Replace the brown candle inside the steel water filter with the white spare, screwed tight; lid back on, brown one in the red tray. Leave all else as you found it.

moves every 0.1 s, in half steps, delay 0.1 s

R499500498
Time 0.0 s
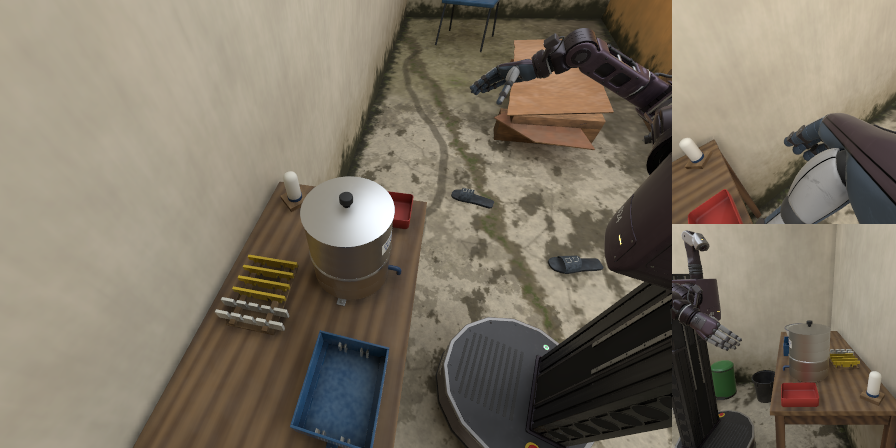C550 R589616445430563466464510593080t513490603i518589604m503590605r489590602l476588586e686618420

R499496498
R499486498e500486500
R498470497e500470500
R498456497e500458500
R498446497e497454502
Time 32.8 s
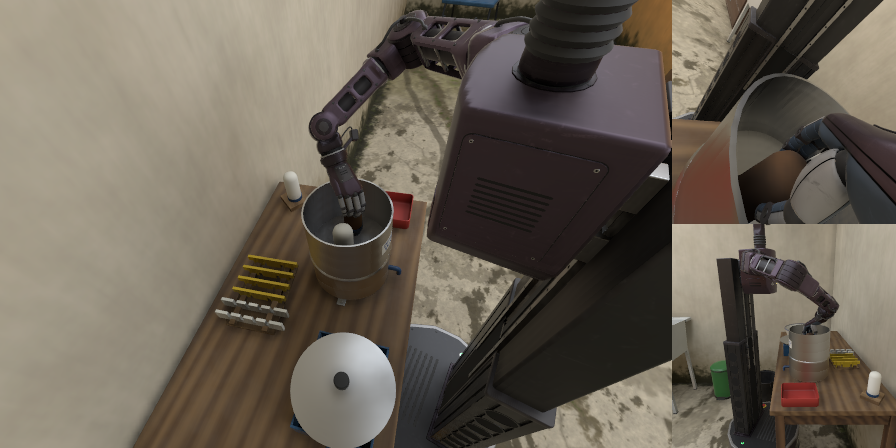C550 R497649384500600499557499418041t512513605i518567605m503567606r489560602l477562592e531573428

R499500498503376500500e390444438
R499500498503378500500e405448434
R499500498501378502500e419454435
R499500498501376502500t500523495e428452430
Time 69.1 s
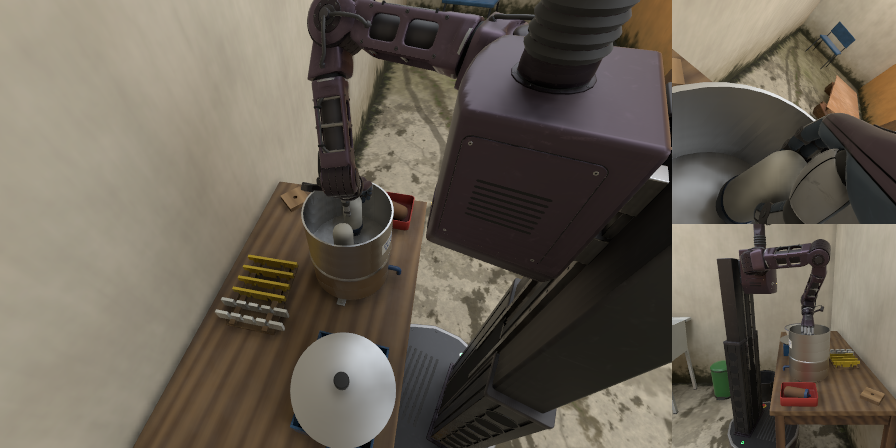C550 R496648384500600500533500594041t513513604i518566605m503567605r490562602l477564592e496553400

R501498502500560500500t503530491i499481496m500488497
R501500502500592500500t503526493i499484497m500490498e519510529
R503500500500612500500t503522495i499486498m500491498
R503500500500622500500t503519496i499488498m501493499
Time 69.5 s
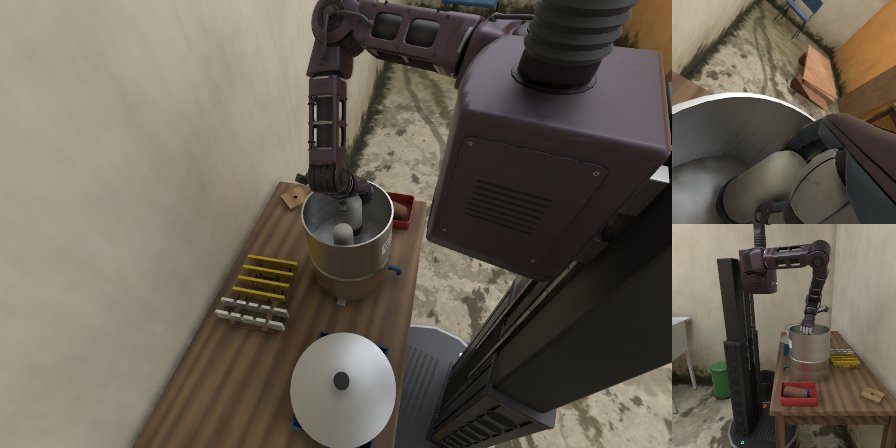C550 R496649384500600500563500578041t512512604i518566605m503566605r490559603l477561592e498554403

R503500500500624500500t502517497i499489499e544522552
R503498500500624500500t502516498i499490499m501494499
R504500499500624500500t502517497i499489498e556516554
R503500497500624500500t503520496m500493498
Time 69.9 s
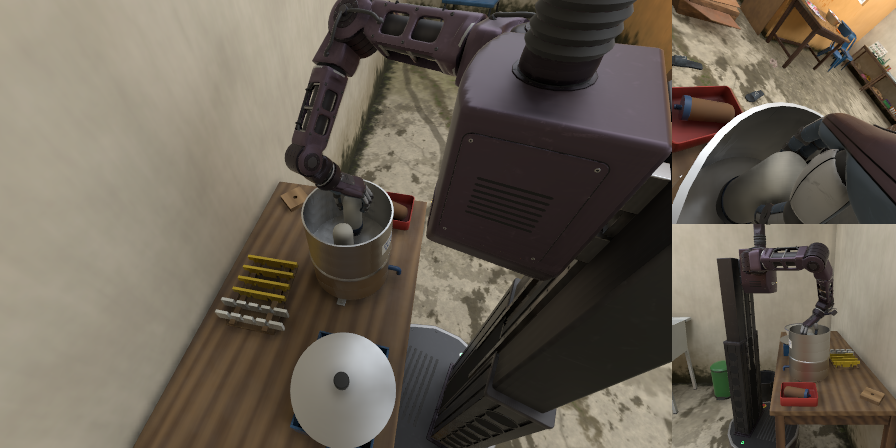C550 R497649384500600500600500507042t512512604i518566606m503566605r490559603l477561592e506558412

R503500497500626500500t504522496i500488498e585524564
R503500497500624500500t504525494i500486497m500491498e611544569
R503498497498624501500t504528493i500484497m501490498
R503498497498626501500t504529493i499483497
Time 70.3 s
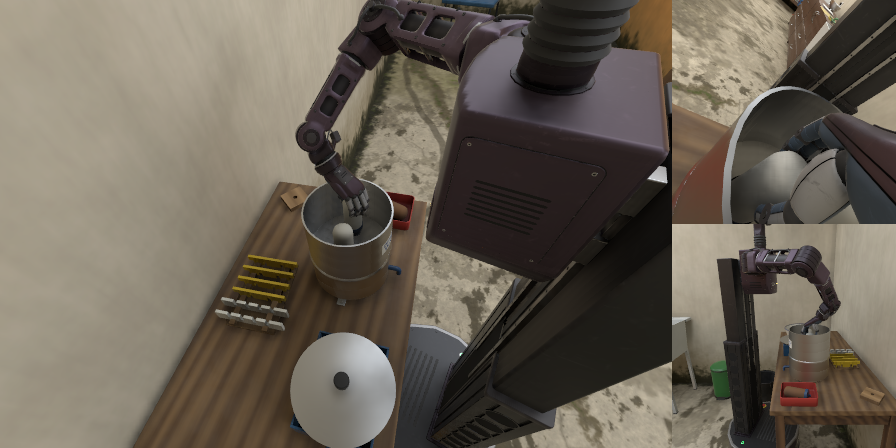C550 R497649384500600501573500431041t513512604i518566605m503566605r490559603l477561592e521563424

R503500497500624500500t504528493r500497499
R503500497500622500500t505527493i499484497e601502530
R503500497500618500500t504524494i499485497m501491498e596508521
R503500497500604500500t504522495
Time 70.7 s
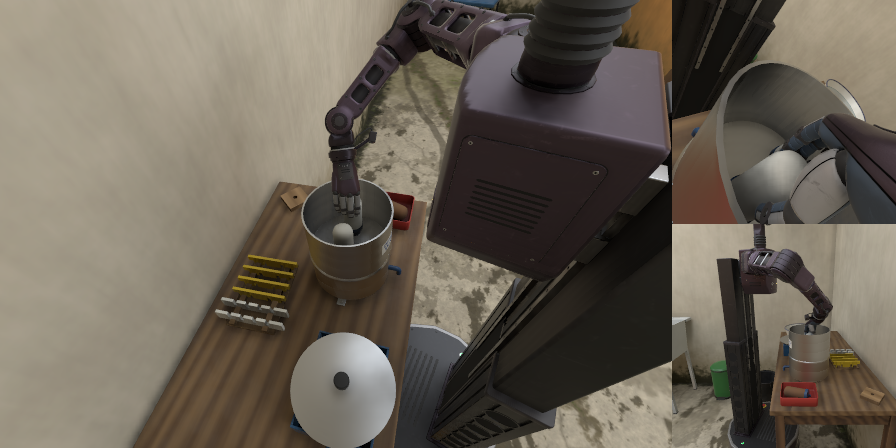C550 R497649384500600501498501400041t513513604i518566605m503567605r489559602l477561592e541566432

R503500497498588501500t503521495r500498500e559504508
R503500495498576501500t503520496i499485498e558520503
R502500493497576500500r500499500e577552498
R503500495499582498500
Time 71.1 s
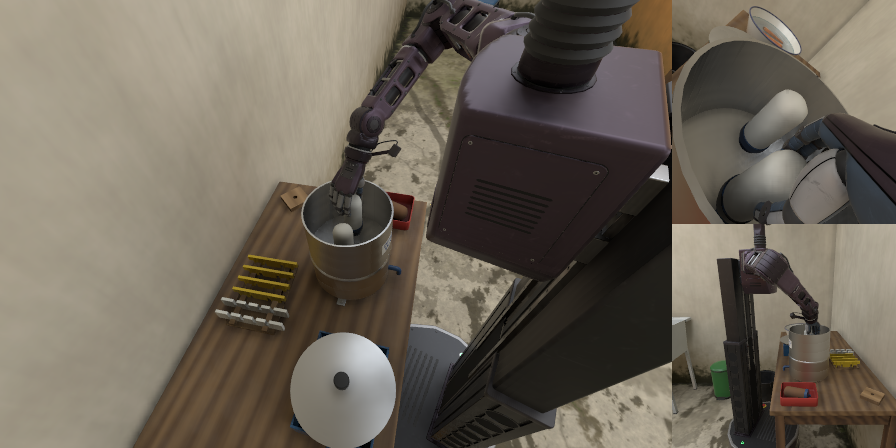C550 R497649384500600501440501420041t514513604i518567605m503567605r489558602l477561592e554568434

R502500496500588500500t502519496i500488498m500493498r500501500
R500500497501578502500t501508499i500495499m500497499r501500500
R500498497501558502500t500499500i500501500m500501500r500501500l500501500
R500498497501522502500t500497500i500502500m500502500r500502500l500503500
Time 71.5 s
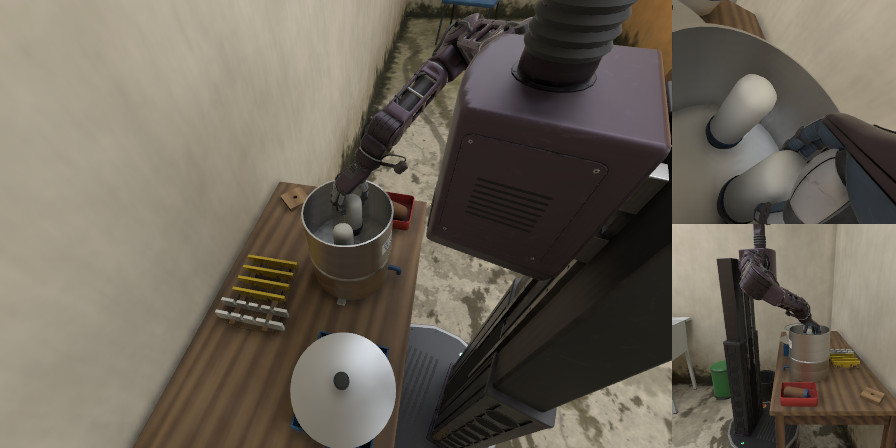C550 R497649383501600500407501462042t513513604i518567605m503567605r489559602l477561592e566579432

R500500497500488500500t501495500i499504500m500504500r500504500l500505500
R502500499500452500500t500491500i500507500m500507500r500511500l500512500
R502500496500430500500t500494500i500506500r500512500
R500498497500418500500t499497500i500502500m500502500r500510500
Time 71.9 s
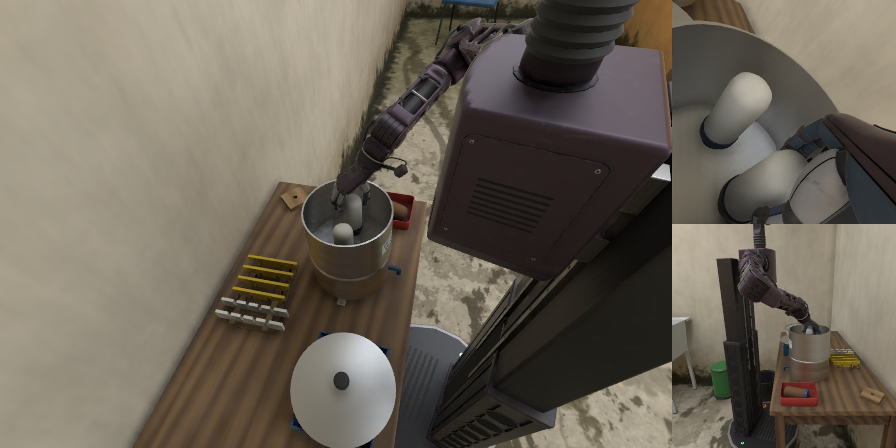C550 R497649383501600500408501460051t514507605i517572606m503572605r489564603l477567592e566579432

R499498498500420500500t499501500i500499500e431438511
R497498503500424500500l500502500e443456507
R497500503500426500500t500501500e460490500
R502500499499414498500
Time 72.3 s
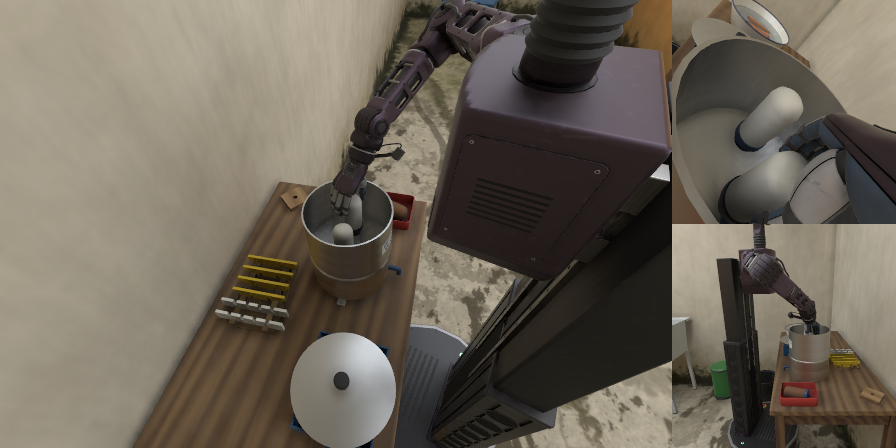C550 R497649384500600501441501419056t513505605i518574606m503574605r489574603l477574592e555569434

R502498496499396498500
R499498496498380501500
R497498497498376501500
R499500498500376500500e402502470
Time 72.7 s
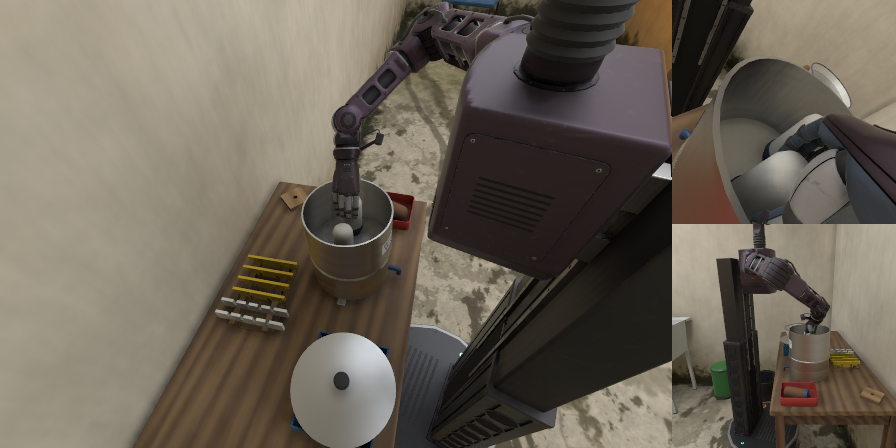C550 R497649384500600500503500400056t513505604i518574606m503574605r489574603l477575592e545572432

R499498498502378499500e390482462
R499498498502378499500e386460455
R499500498503376500500e390448447
R499500498501376502500e395444437
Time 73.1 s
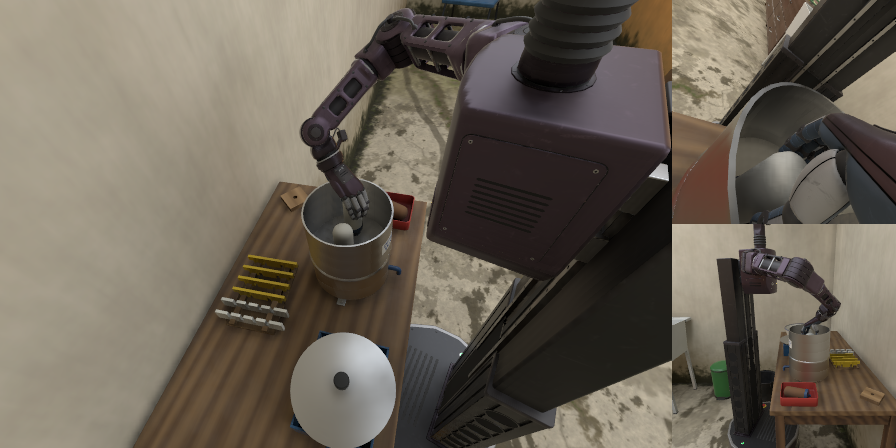C550 R497649384500600499576499435056t513505604i518574606m503574605r489574603l477575592e524570425

R499500498501376502500e405446431
R500498500502376499500e420452434
R500498497503376500500e433462436
R500500497502378499500e446466439
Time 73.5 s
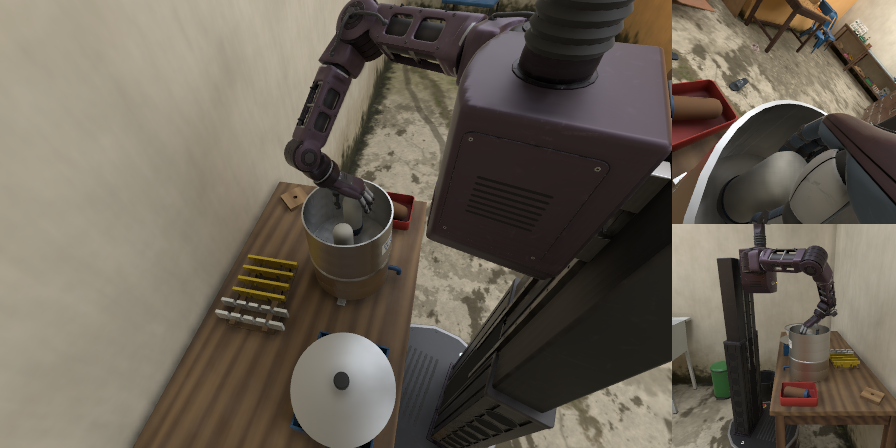C550 R497649384500600500599500513056t513505604i518574606m503574605r489574603l477575592e506560413

R499498496500380500500t500501500m500499500l500499500
R499500496500390500500t500511500i500489500m500489500r500489500l500489500
R499498496500406500500t500509500i500496500m500498500r500495500l500495500
R499498496500436500500t500504500i500497500m500496500l500496500
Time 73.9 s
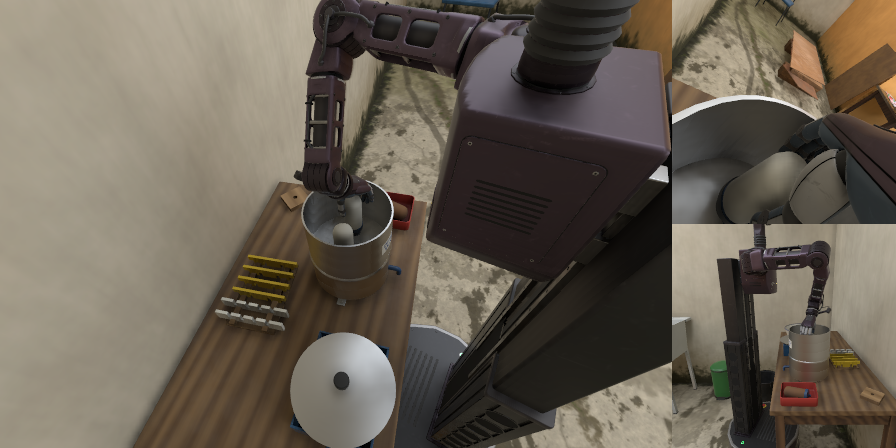C550 R496649384500600500558500581051t513507605i518571606m503571606r489572603l477572592e497554402

R502500496t499503500i500498500m500498500r500495499l500496500
Rt500516498i500490499m501493499
Rt501529493i500483497m501491498
R502500499500500500500t502534489i499481496m500490497
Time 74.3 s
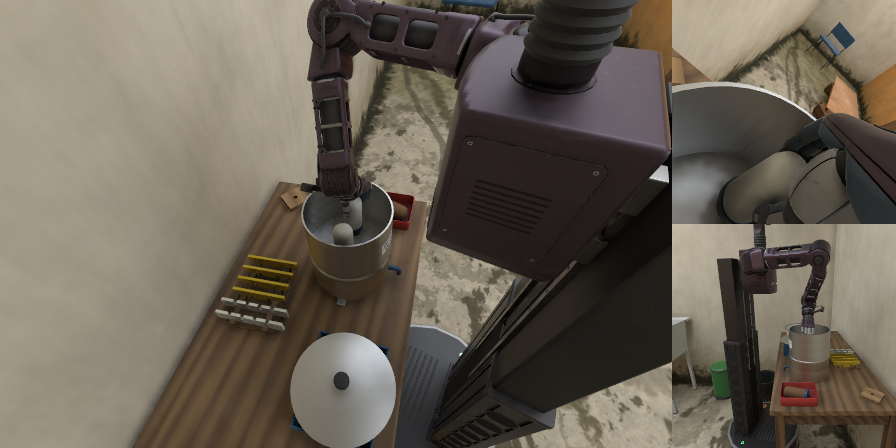C550 R496649384500600500533500594043t514512605i518567606m503567606r489564602l477565592e496553400

Ri499482496
R502498499t502534489i499480495m500488497r500497500l500497500
R502498499500508500500t502532490
R503498500500532500500t501529491i500482496m501489498
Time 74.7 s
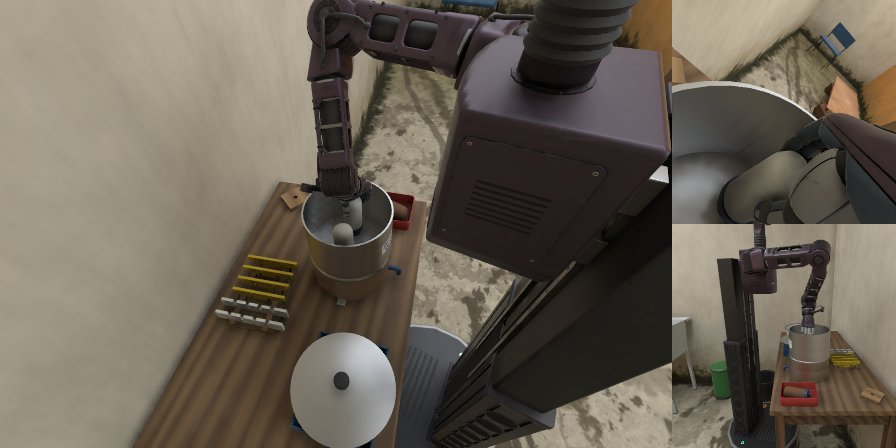C550 R496649384500600500533500595040t514514604i518566605m503567605r489562602l477563592e496553400

R503500500501562502500t501523494i500485497m501491498
R503500500501594502500t500519496i499488498m500493499e520512530
R503500500500612500500t501518497i499490499m500493499
R503500500500622500500t501518497
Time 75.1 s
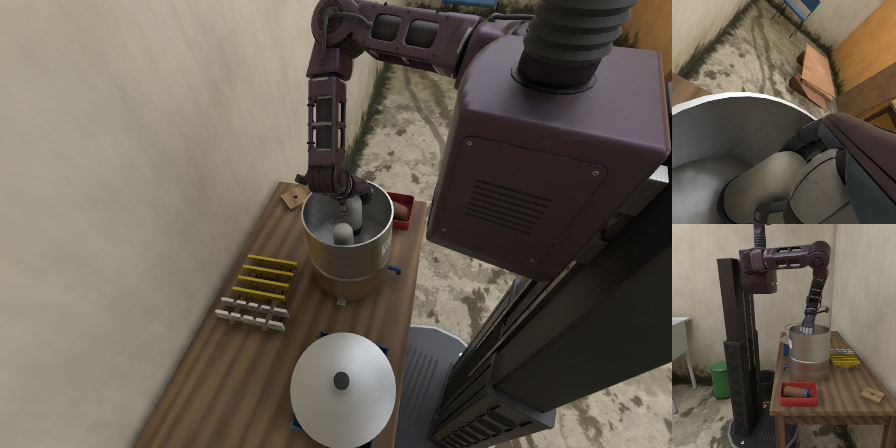C550 R496649384500600500564500577041t513512604i518566605m503567605r489560602l477561592e498555403

R504500499500622500500t501517497m500494499e543520550
R503500497500622500500t501519497
R503500497500622500500t502522496i499489498m500493499e555512553
R503500497498622501500t502524495i499487498
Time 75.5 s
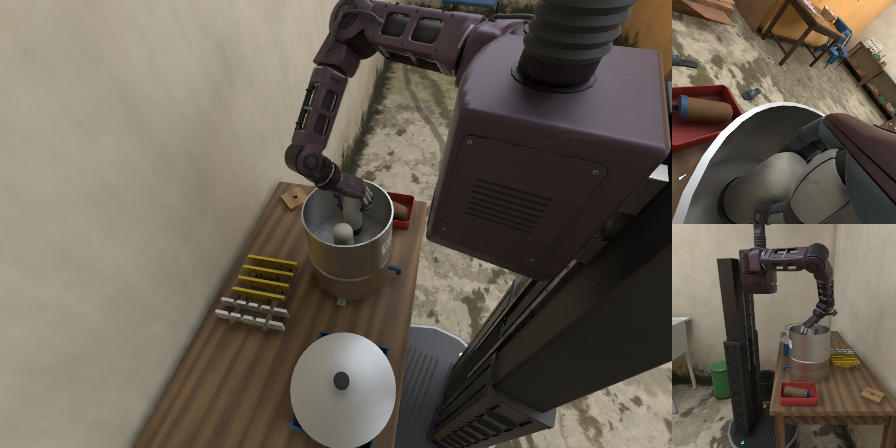C550 R497649384500600500600500504041t513512604i518566606m503567605r489560602l477561592e506559413

R502500496498624501500t503525494m500492498e588530564
R502500496500622500500r500497500e608544566
R502500496500620500500t502524495e614540558
R502500496500620500500
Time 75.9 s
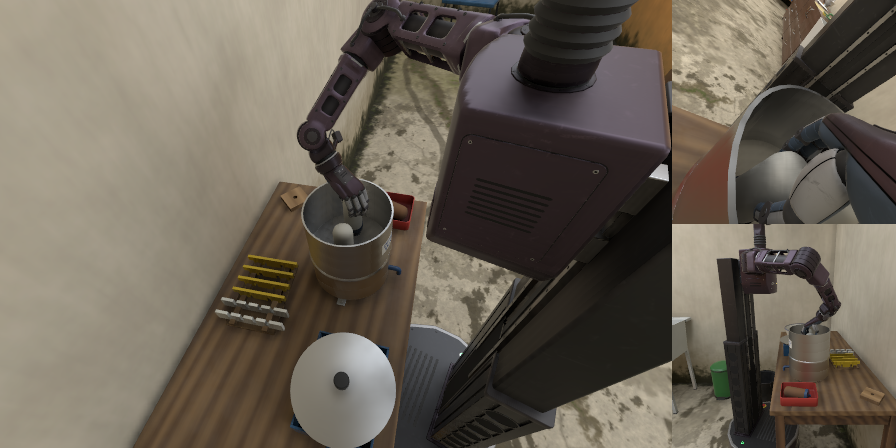C550 R497649384500600500570500428041t514513604i518566606m503567606r489560602l477561592e522564425

R502500496500620500500t501522495
R502500496501618502500
R500500497501616502500t501520496i500487498r501499500e593502521
R500500497501600502500
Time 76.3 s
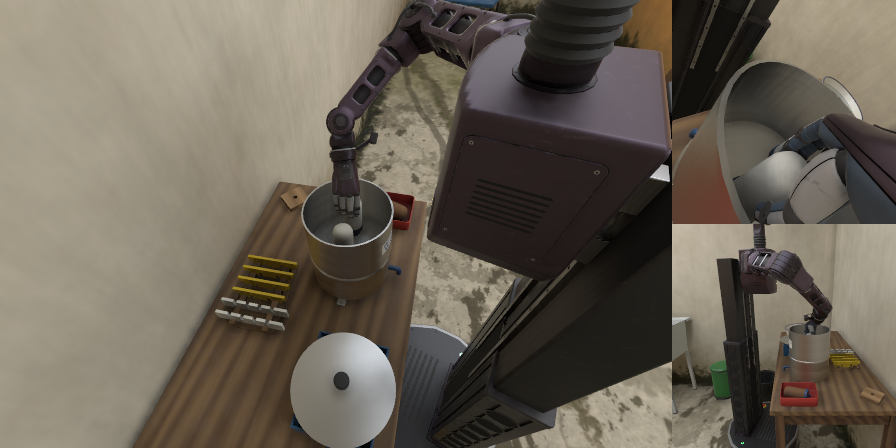C550 R497649384500600500495500400041t514513605i517566606m503567605r489559602l477561592e542567432

R500500497500584500500e556504508
R500500494500572500500t501521495i499486497m501491498r500497499e557524502
R500500494500574500500e574556495
R500500494501582502500t501523495
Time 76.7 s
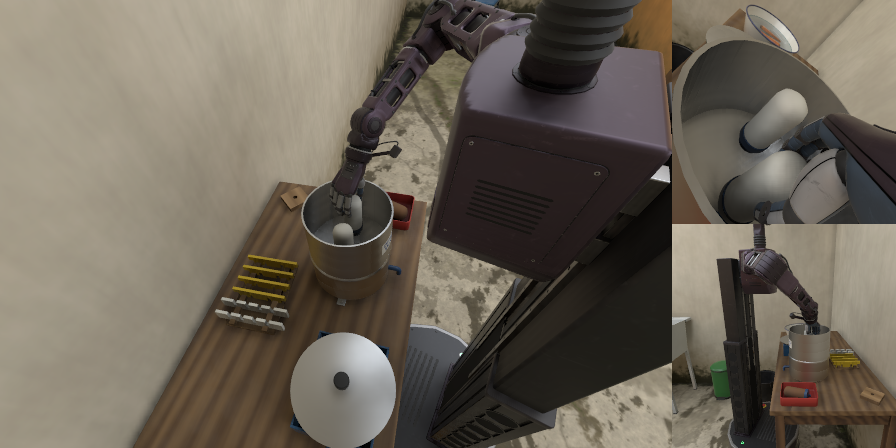C550 R497649383501600500438501421041t514513605i518566606m503567605r490559602l477561592e555568434

R500500497501586502500t501519496i499488498m500493499r500498500
R499500498501574502500t500507499i500495500m500497500r500499500
R499500498501552502500t500499500i500501500m500501500r500501500l500501500
R499500498501516502500t500497500i500502500m500503500r500503500l500503500
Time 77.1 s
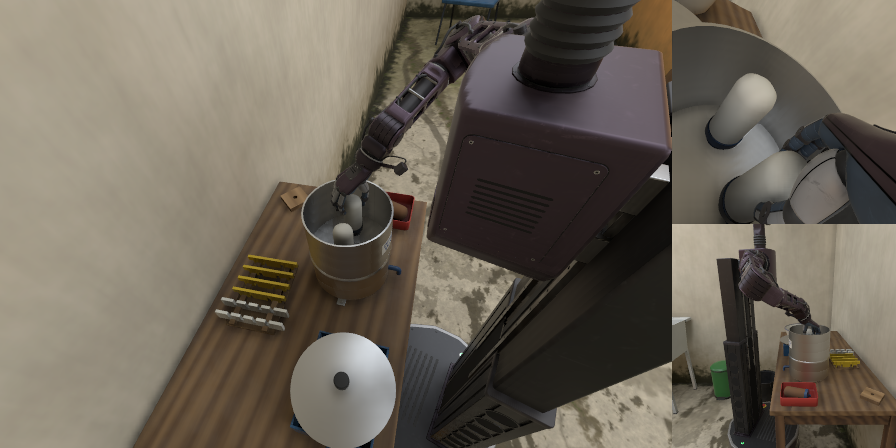C550 R497649383501600499407500464041t514513604i518567605m503568606r489559602l477561592e566580432

R499500498501482502500t500495500i500504500m500504500r500505500l500506500
R500500497503448500500t500491500i500507500m500507500r501513500l500513500
R502500496502428499500t499494500m500504500r500512500
R499498496500416500500t499497500i500502500m500501500
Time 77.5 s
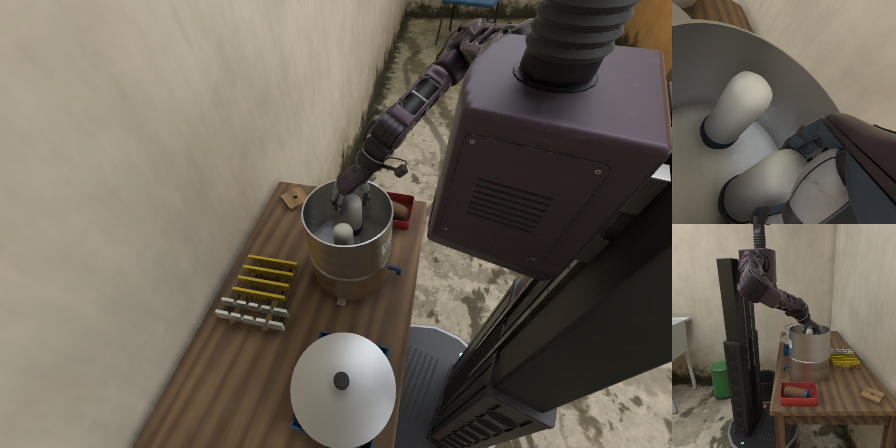C550 R497650383500600500408500460051t514508605i518572606m503572606r489565602l477568592e566580432

R496498498498420501500i500499500e432436513
R496498501501424502500t500501500
R498500501503426500500t500501500e459494498
R502500499500410500500
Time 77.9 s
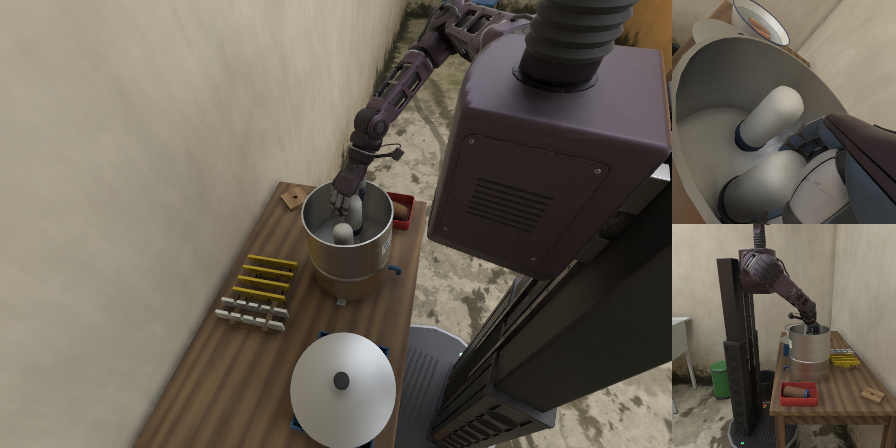C550 R497650384500600500442500419056t513505605i518574606m503574606r489574602l477575592e555569434

R503498497499394498500
R500496497497380500500
R499498496499378498500e410512477
R497500497500376500500e399496470
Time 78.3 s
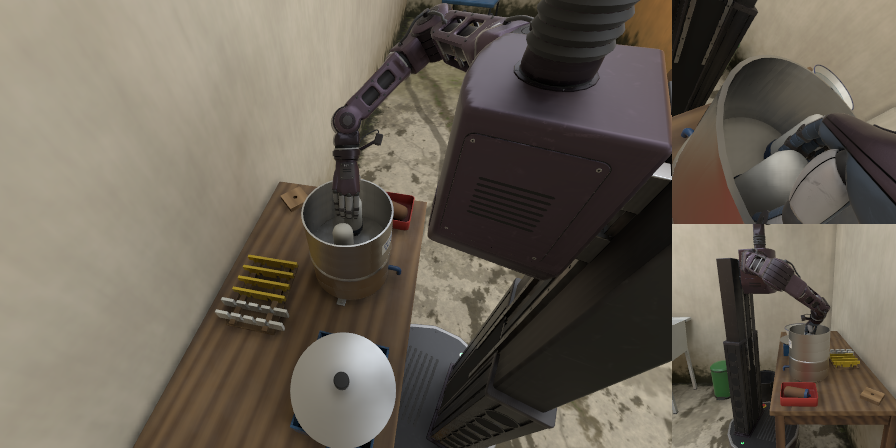C550 R497649384500600500505500400055t513505605i518574606m503573606r489574602l477575592e544573432

R497500497501376502500e390478462
R499500498503376500500e383458452
R499500498503376500500e387450444
R500498500503376500500e397450437
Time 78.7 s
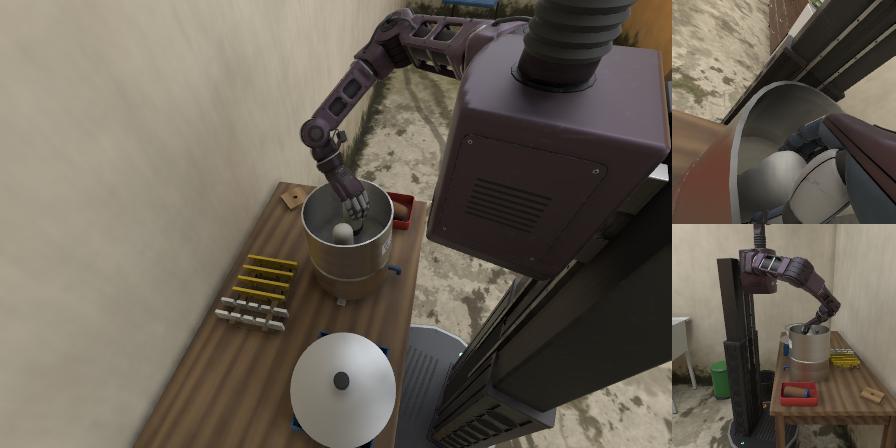C550 R497650384499600499577500437055t513505605i518574606m503573606r489574602l477575592e524570425

R499498498502378499500e409448433
R500498500502378499500e422458432
R499500498501378502500e437464438
R500500497501378502500e451466445
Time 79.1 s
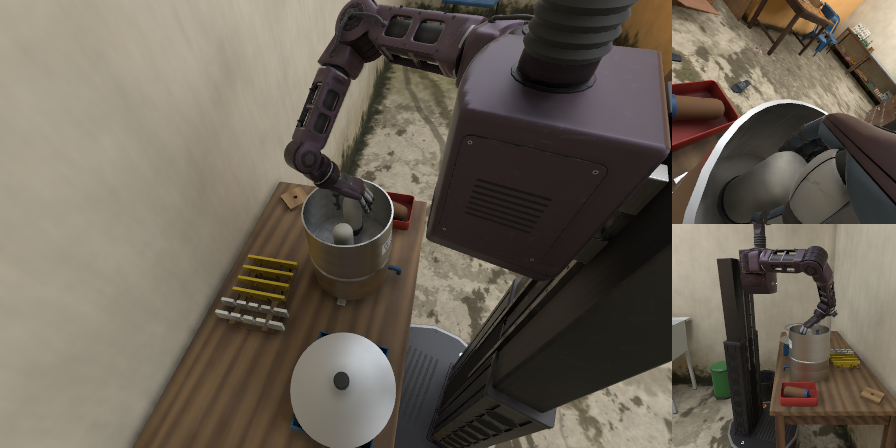C550 R497649384500600500599500515055t513505605i518574606m503573606r489574602l477575592e505560412

R499498496500378500500t500502500i500499500m500497500r500498500l500499500
R500498494502390499500t500507500i500492500m500492500r500492500l500493500
R500498494500410500500t500511500i500495500m500497499r500494500l500495500
R499500496500440500500t500504500i500495500m500494500r500495500
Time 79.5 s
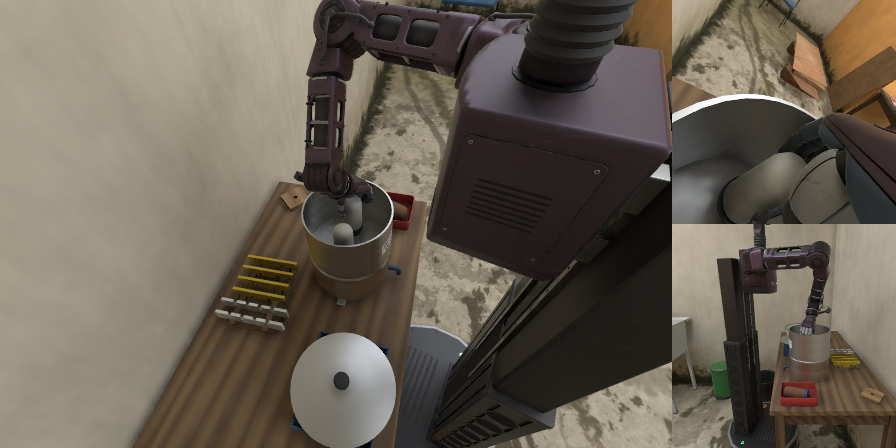C550 R496649384500600500557500582051t513507605i518572606m503570606r489571602l477572592e497555403

Rt499499500i500495500m500495500r500495500l500497500e491490486
Rm501500500l500496500
Rt500512498i500495499m501499499r500496500l500496500
Rt501527494i499490498m500496498
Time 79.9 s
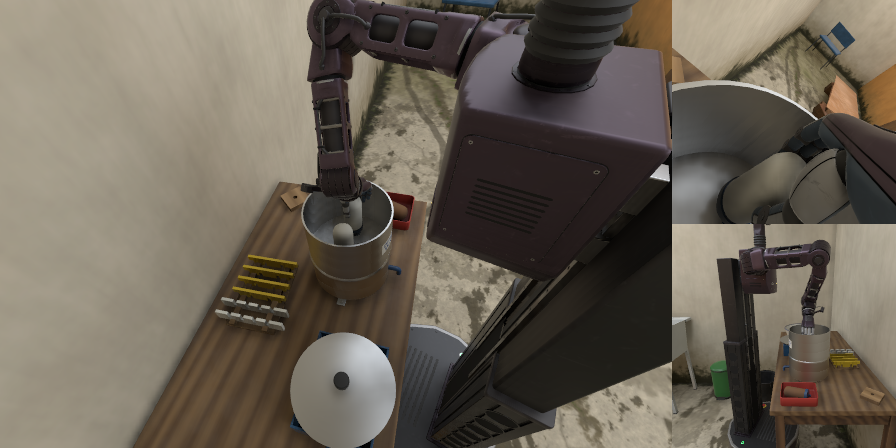C550 R496649384500600500533500594044t513509605i518566606m503566606r489564602l477567592e495553400

R500500497501508502500t503536489i499485497m500491498
R502498499501534502500t503534490i499483497
R503498500500566500500t503534489i499481496m500488497r500498500l500497500
R504500502500596500500t503532490
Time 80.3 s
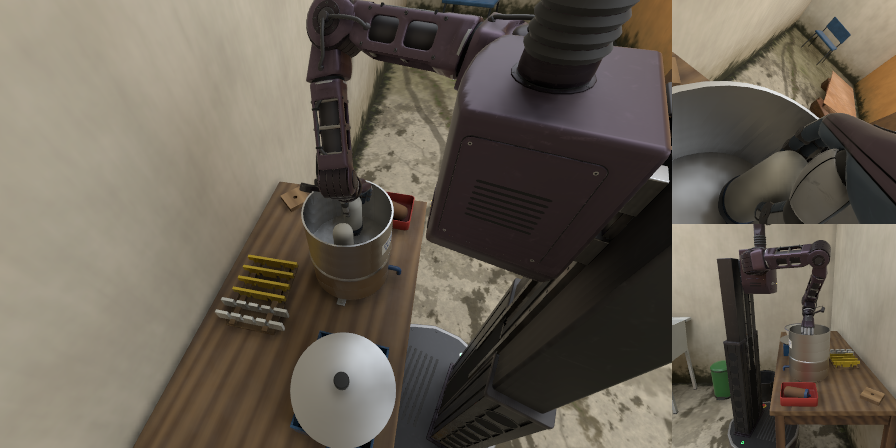C550 R496649384500600500540500592040t513514604i518567605m503568605r489563602l477565592e496554400

R504500502500614500500t503530491i500482496m501488497
R506498500500622500500t502527493i500484497m501490498e540522550
R506500500500624500500t502525494i500486498
R504500499500624500500t502522495i499487498m500492499e550514552
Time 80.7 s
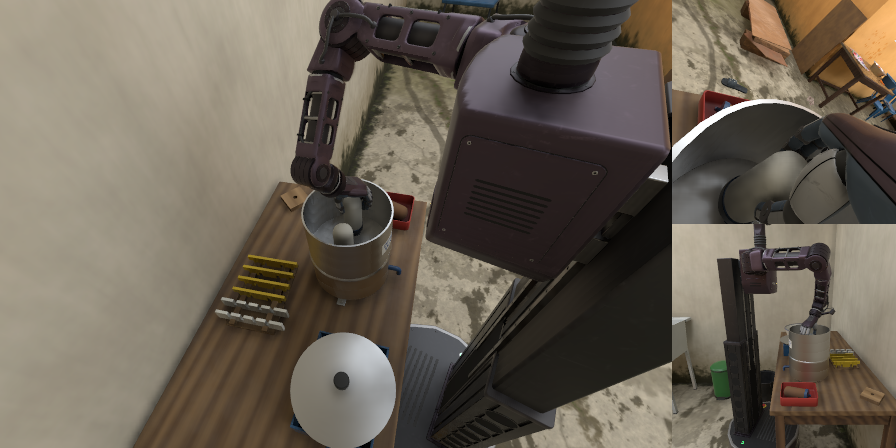C550 R496650384500600500590500543040t513513604i518566605m503567605r489561602l477562592e501558408

R506500498500624500500t502520496i499489499
R505500496500624500500t502519497m500493499
R505500496500624500500t502519496e592534566
R505500496498624501500t502520496i499489498e611542566
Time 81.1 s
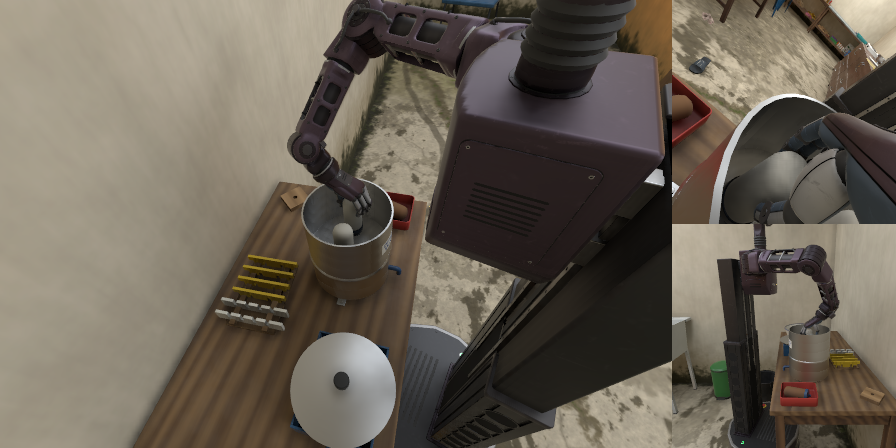C550 R497650384500600500593500462041t513513605i518566606m503567605r489561602l477562592e512561418

R503500497498624501500t502522495i499488498m500492498e617538558
R502500496500624500500t502525494i499486497m500491498
R502500496500622500500t503526493
R502500496500620500500t503527493i500485497m501490498e596502527
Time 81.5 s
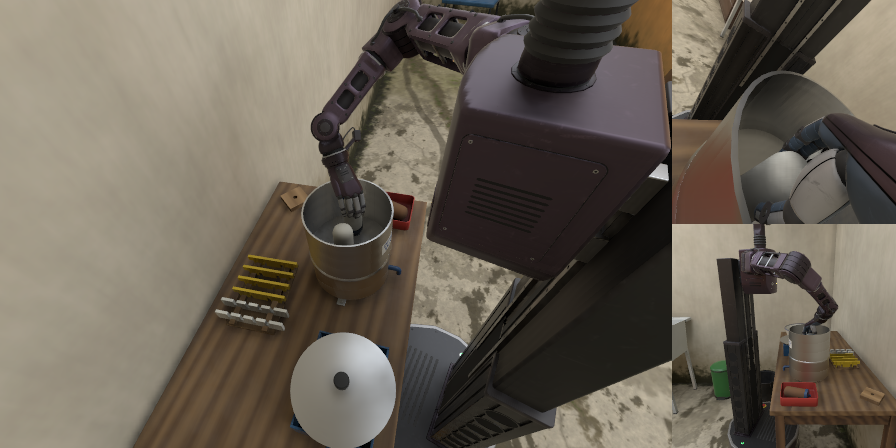C550 R497650384500600500534500406041t513513604i517567605m503567605r489561602l477562592e533567430

R500500497500616500500e593502521
R500500497501600502500i500484497
R500500497501584502500t502525493e559504508
R500500494498574501500t502524494e564530501
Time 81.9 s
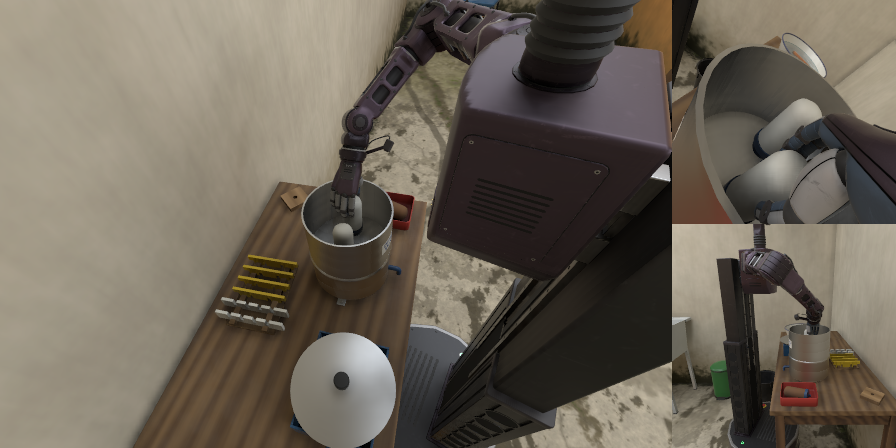C550 R497650384501600501459501409041t514514604i518567605m504568605r489561602l477562592e550567434

R500500494498578501500i499485498e581560494
R500500494500586500500
R499500496501586502500t502516497i499490499m500493499
R497500497501572502500t501505500i500497500m500498500
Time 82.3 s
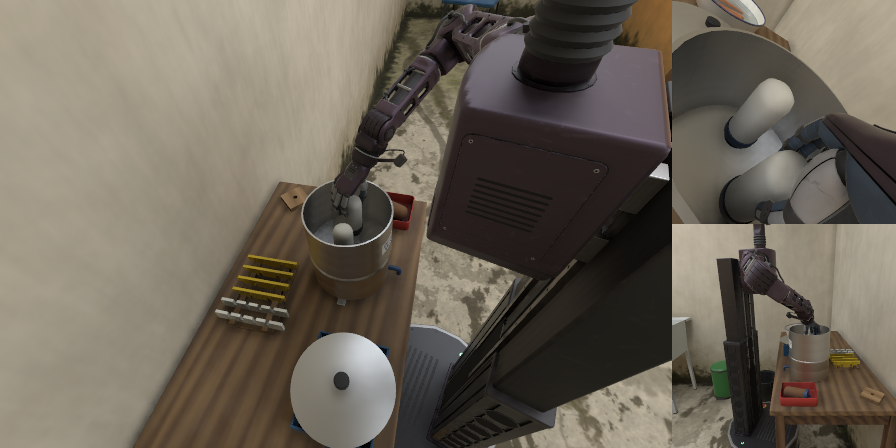C550 R497650383501600500418501442041t513514604i518567605m504568606r489561602l477562592e563576433

R499500498501548502500t500498500i500501500m500501500r500501500l500501500
R499500498500510500500t500497500i500503500m500503500r500504500l500504500
R499500498500474500500t500494500i500505500m500505500r500507500l500507500
R502500499500440500500t500491500i500508500m500507500r500511500l501509500
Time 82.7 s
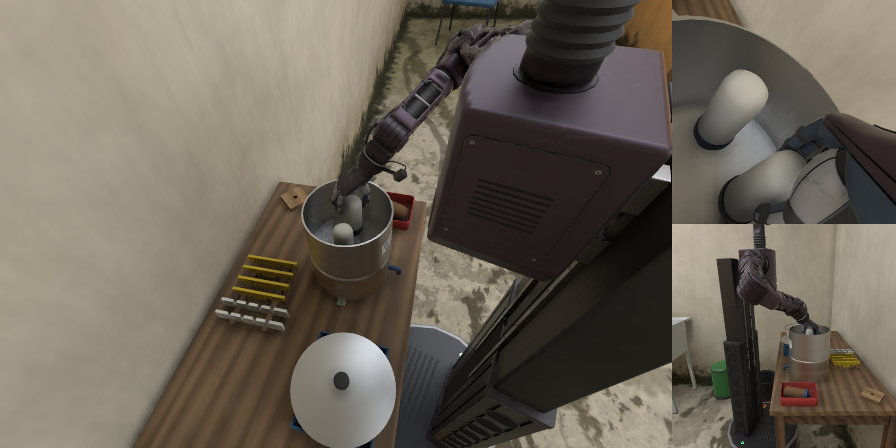C550 R497650383500600500404500473045t513512605i518569606m504570606r489562602l477563592e567582431

R500500497500420500500t500494500i500505500m500503500r500509500l501507500
R497498497500414500500t500498500i499500500e433432517
R497498500500420500500m500498500
R497498503500424500500l499502500e447470503
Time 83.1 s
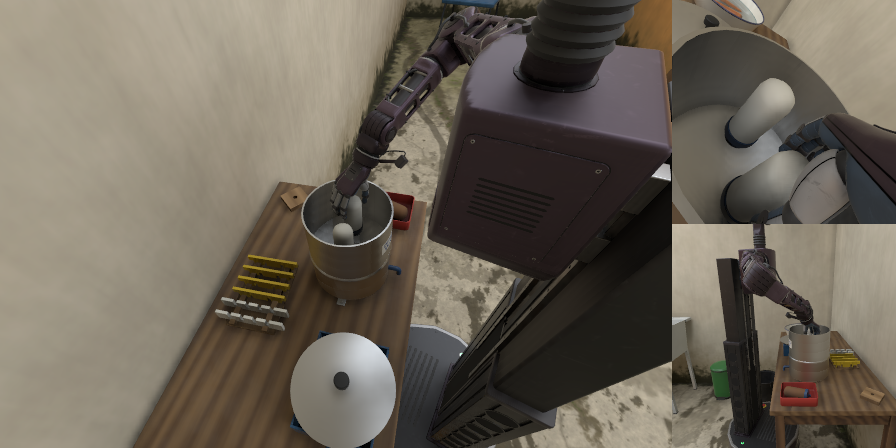C550 R498650383500600500427500432057t513505605i518575606m504575606r489573603l477573592e560574433

R498500501500422500500e465508496
R500498497500404500500
R502498496500388500500l500501500
R499498496499378498500
